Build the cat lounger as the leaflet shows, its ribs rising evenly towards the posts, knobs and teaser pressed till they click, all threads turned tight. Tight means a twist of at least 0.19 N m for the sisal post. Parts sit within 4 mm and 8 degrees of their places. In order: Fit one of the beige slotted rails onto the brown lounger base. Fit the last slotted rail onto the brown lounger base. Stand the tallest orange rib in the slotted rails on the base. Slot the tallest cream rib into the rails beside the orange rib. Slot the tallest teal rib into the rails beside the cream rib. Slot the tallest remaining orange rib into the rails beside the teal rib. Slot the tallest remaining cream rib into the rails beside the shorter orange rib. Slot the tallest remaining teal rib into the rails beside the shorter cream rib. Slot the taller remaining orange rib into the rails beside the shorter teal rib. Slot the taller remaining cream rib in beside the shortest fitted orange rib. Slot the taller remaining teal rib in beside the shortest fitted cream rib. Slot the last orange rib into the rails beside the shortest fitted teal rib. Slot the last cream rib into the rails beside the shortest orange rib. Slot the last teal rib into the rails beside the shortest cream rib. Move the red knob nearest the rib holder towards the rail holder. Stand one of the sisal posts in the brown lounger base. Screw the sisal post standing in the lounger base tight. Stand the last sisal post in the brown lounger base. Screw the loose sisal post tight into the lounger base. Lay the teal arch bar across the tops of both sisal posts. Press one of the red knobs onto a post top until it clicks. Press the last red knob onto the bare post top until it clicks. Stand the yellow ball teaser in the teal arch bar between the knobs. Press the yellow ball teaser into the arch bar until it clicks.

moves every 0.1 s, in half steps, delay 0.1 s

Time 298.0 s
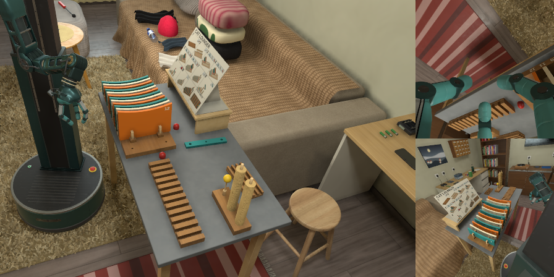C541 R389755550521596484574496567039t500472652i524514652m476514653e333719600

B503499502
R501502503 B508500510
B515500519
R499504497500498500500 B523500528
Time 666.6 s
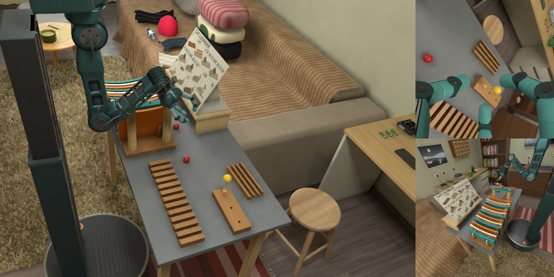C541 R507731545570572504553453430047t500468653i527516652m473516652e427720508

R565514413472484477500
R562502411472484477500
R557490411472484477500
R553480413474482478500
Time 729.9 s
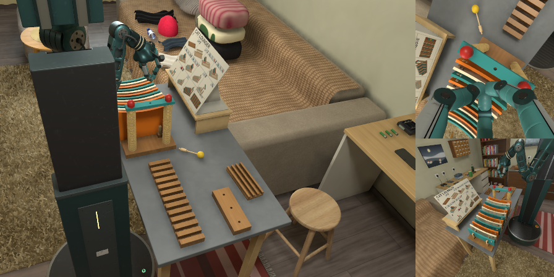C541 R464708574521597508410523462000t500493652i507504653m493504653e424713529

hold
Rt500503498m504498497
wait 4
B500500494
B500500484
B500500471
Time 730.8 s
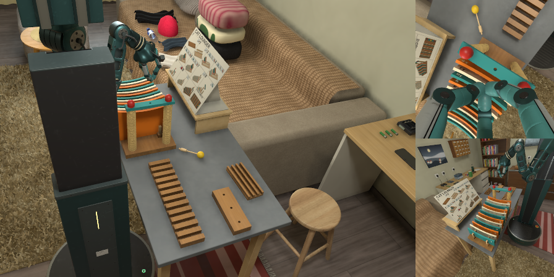C541 R465708574521597507410523463000t500493652i507504652m493504652e424713529

R505500496 B500500460
B500500449
R506502494 B500500440
B498500429
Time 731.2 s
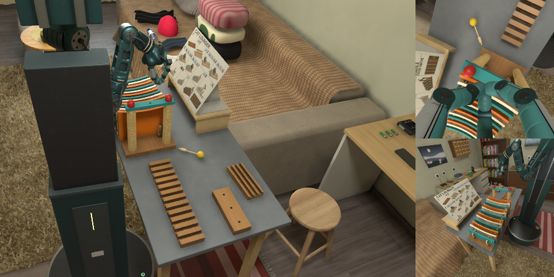C541 R476707568522597505406523473000t500493652i507504652m493504652e429713529

B497500423
B498500419
B500499417
B502500417
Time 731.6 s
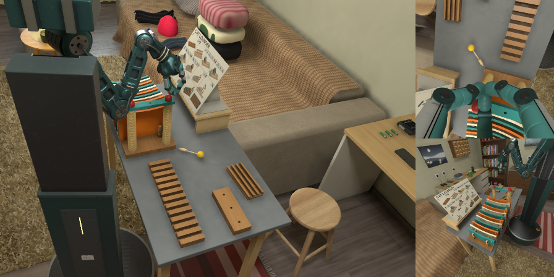C541 R493707550522597501403522495000t500493652i507504652m493504652e438713525

B502500417
B501500421
B500500424
B500500431
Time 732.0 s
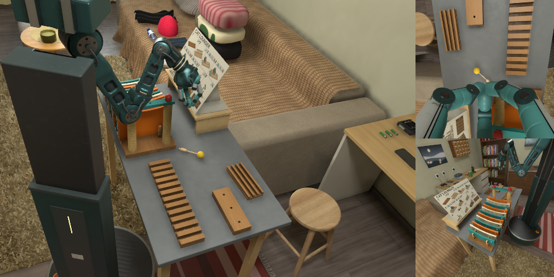C541 R508708533522597495404522517000t500493652i507504652m493504652e448713520

B500500438
Ri496498498 B500500448
B500500458
B500500469
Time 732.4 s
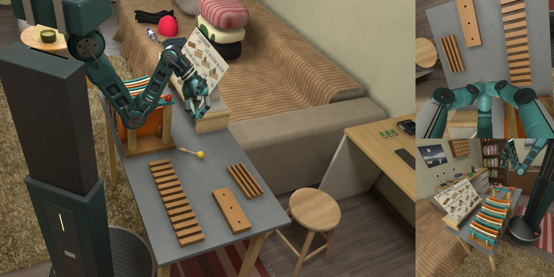C541 R516708516520598491408522533000t500493652i507504652m493504652e454713513

R496500500 B500500481
B498500495
R499502502 B490500512
B477499531
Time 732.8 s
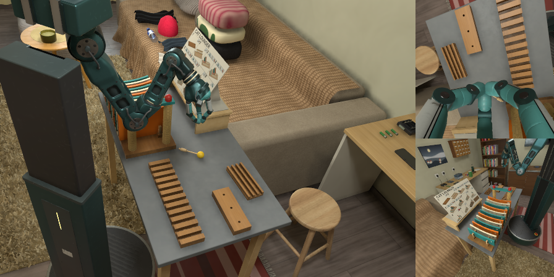C541 R516708511520597490410522537000t500493652i507504652m493504652e457713511

R501502494 B464498548
B455498557
B452497561
R513502473 B454497560
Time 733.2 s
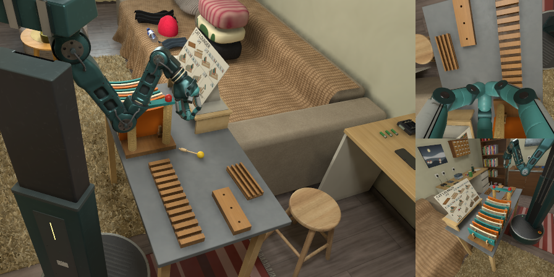C541 R504708514522597492406523524000t500493652i507504652m493504652e449713502

B459498551
B472499533
B488500515
R484504535
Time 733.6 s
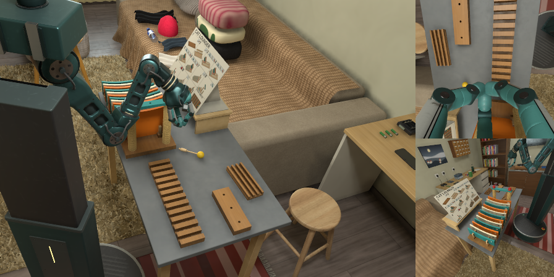C541 R501708504521598498403521512000t500493652i507504652m493504652e440713492

hold
hold
hold
hold
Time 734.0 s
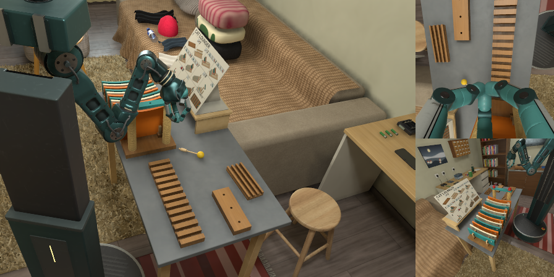C541 R496708511523597495403523512000t500493652i507504652m493504652e439713492

hold
hold
hold
hold
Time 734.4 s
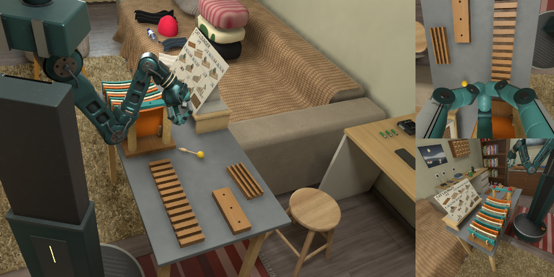C541 R499708508522598497403522512000t500493652i507504652m493504652e439713492

hold
R495502493
R506510494e507504504
R509520501e509512505
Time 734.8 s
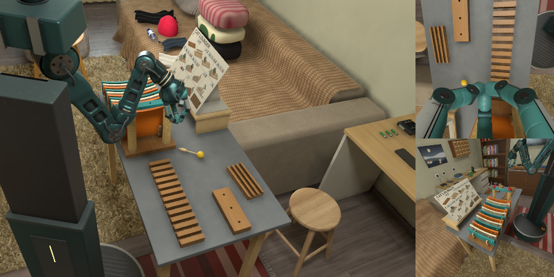C541 R497708508522597496403523512000t500493652i507504652m493504652e439713492

R504530505e510522506
R498536503e509530505
R495542501e507536504
R497548498e503540502
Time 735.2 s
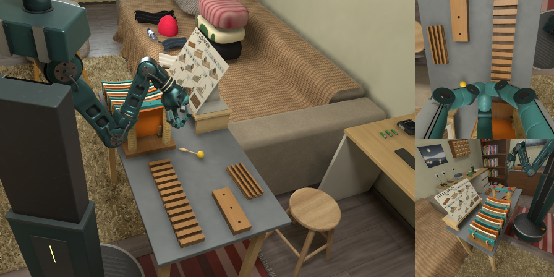C541 R498714509522597496403522512000t500493652i507504652m493504652e439718492

R502556497t500502498e498544499
R503552499e502542501
R502546501e507540504
R499546502t500503499e507540504
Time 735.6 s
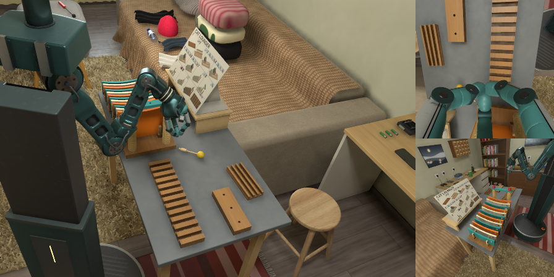C541 R498724508522598496403522512000t500492651i507504652m493504652e438727491

R497544501e509540505
R498544499e509540505
R501544498e509540505
R503546499e509540505
